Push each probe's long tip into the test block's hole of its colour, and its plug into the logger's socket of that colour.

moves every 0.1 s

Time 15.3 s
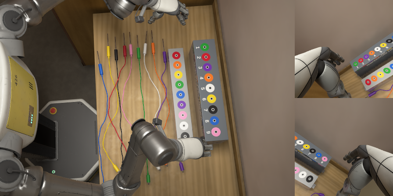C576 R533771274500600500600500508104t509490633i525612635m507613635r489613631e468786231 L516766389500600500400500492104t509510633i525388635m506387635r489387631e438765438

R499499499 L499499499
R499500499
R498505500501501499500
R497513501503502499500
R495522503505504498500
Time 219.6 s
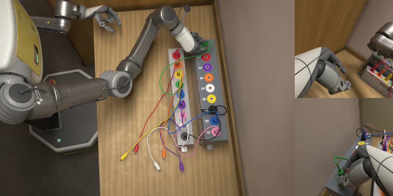C576 R560818389569570518525499403002t516538634i517563636m507549567r489547560e467788336 L462825415566550444436500424013t515470634i517429635m507453580r489456571e325813423

R499508499
R500511499t504521493i504478492m500499501r500499500e502498501
R501513499t504525491i505475490e504496500
R502515498t504528489i505472488e503497501
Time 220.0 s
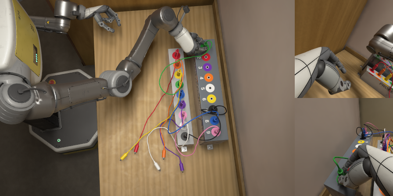C576 R560820389570569518525499403001t517538634i517563636m507549567r489547560e467787336 L461825415566550444436500424013t515470634i517429635m507453580r489456571e325813423

R502512498t505530487i507468485e501499501
Rt504533485i507464482
Rt504534484i507463481
Rt504534484
Rt503526489i505471487
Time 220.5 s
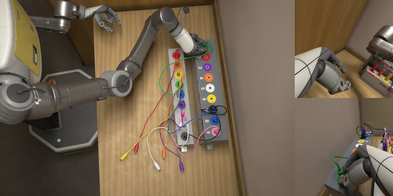C576 R560820389570569518526499403000t517539634i518563636m507548568r489546560e468786335 L461825415566550444436500423013t515470634i517429635m507453580r489456571e326814423

R500505498t501509498i501490497
R499500498t500499500i499500500
R499500498
R499500498t500500499i500501500
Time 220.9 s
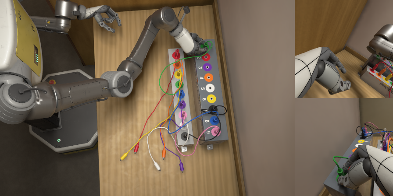C576 R560821389569570518525499403004t516536634i517565637m507548568r489546560e468787335 L462825415566551444436500423013t515470634i517429635m507453580r489456571e326814423

Rt500500499
R498497498t500498499i500503499
R495492498t499494500i499507499m500499503r500499503
R491487497t499492500i499507499m500497505r500499506
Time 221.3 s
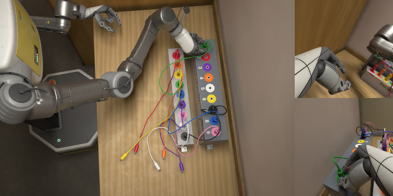C576 R559820389569570518526499403008t516534634i517567636m507548568r489546561e468787334 L462825415566550444436500424013t515470634i517429635m507453580r489456571e325813423

R487481496t499495501i499504500m500499507r500499506
R485478495t500500501m500500504r500499506
R489484496i500499500m500500503r500499505
R495493498500501500500t500502500m499500502r500499504
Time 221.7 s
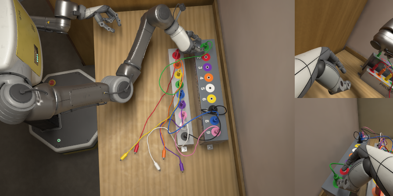C576 R554812387569570518526500403013t515530635i516572636m507547575r489544569e468789331 L462825415566550444436500424013t515470634i517429635m507453580r489456571e325813423

Rm499500502
Rm500500502
Rm500500502e504497498
Rm500500502e510491494
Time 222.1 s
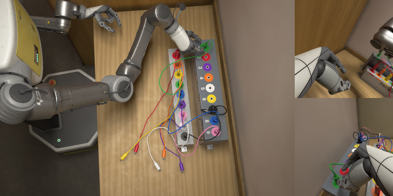C576 R554812388569570517525500403012t515531634i516572636m507546577r489544571e468788331 L462825415566550444436500423013t515470634i517429635m507453580r489456571e325813423

Rm500500503e516485490
Re519481489
Rm500501502e519479489
Re515483493
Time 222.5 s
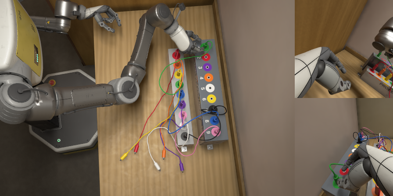C576 R554812388570570517525499403012t515531634i516571636m507546580r489544571e475782327 L462825415566550444436500423013t515470634i517429635m507453580r489456571e325813423

hold
hold
R499499499
hold
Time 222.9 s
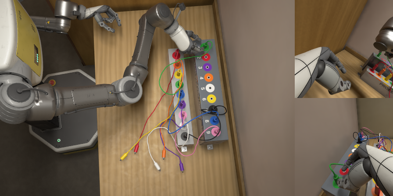C576 R554812388569570517525499403012t515531634i516571636m507547580r489544571e477780326 L462825415566550444436500423013t515470634i517429635m507453580r489456571e325814423

hold
R498489497499499501500t500499500
R496475494499497502500
R491465485497493504500
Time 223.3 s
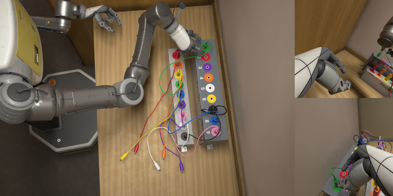C576 R553806386567572519528499404013t515530634i516571636m507547580r489544571e478779324 L462825415566550444436500424013t515470634i517429635m507453580r489456571e325814423

R483465475495488506500e504504465
R477471464493486508500e496515457
R472481457492485508500
R470491454491485508500
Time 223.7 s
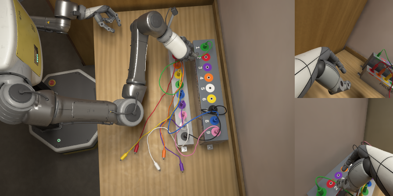C576 R543796372555580523547494412013t515530634i516571636m507547580r489544571e478782307 L462825415566550444436500424013t515470634i517429635m507453580r489456571e325813423

R469498454491485509500e485517452
R469503455490486509500e464541471
R468506455489486509500e452551483
R468509455488487508500e452546486
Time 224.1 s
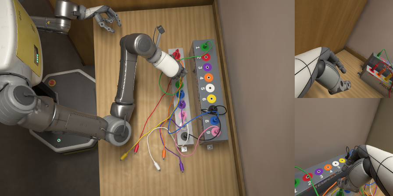C576 R530798354539589522565490425013t515530634i516571636m507547580r489544571e466796292 L462825415566550444436500424013t515470634i517429635m507453580r489456571e325813423

R469511456487487508500e457535484
R469514456487488508500e459529484
R469515457486489508500e461524484
R469516458486490508500e462521484
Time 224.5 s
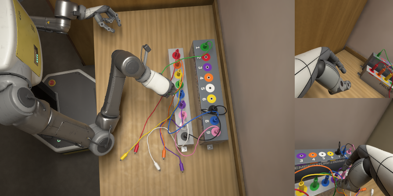C576 R518803336526596511578485439013t515530634i516571636m507547580r489544571e449808285 L462825415566550444436500424013t515470634i517429635m507453580r489456571e325813424

R469517459485490509500e463518484
R469518459484491509500e463515485
R470518459484492509500e464512484
R470519460484494509500e464510485
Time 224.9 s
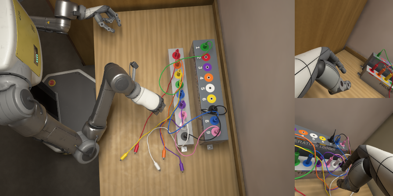C576 R505811318514599492587484453013t515530634i516571636m507547580r489544571e434815278 L462825415566550444436500424013t515470634i517429635m507453580r489456571e325813423

R470521461483495509500e462511489
R471522461483497510500e459512497
R472523462483498510500e457513503
R472524463483500511500e456512508
